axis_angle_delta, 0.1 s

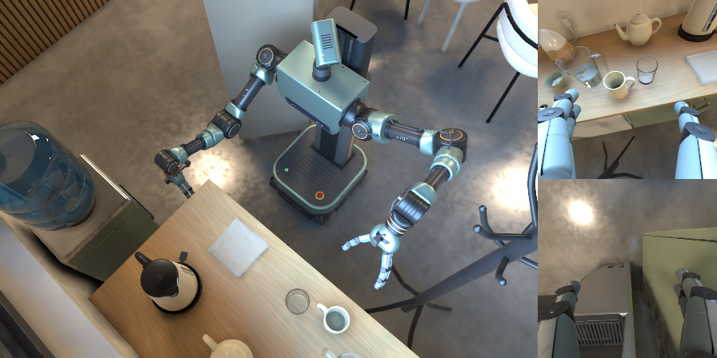R 664 -250 762, 3 -1 -100, 2 100 -1, 126, tips 0 -75 146, 12 74 147, -12 74 147. L 525 543 1136, 74 -4 -67, -20 -97 -16, 126, tips 0 75 145, 12 -74 147, -12 -74 147. Camera 861 577 2425, -26 -31 -92, -67 74 -6

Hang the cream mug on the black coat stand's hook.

right position: 0.0 0.0 -0.1
left position: 0.9 0.9 -1.2; rotation: -0.31 0.65 -0.70 2.9; thumb: 0.0 -0.5 0.0; index: 0.0 0.5 0.0; middle: 0.0 0.5 0.0
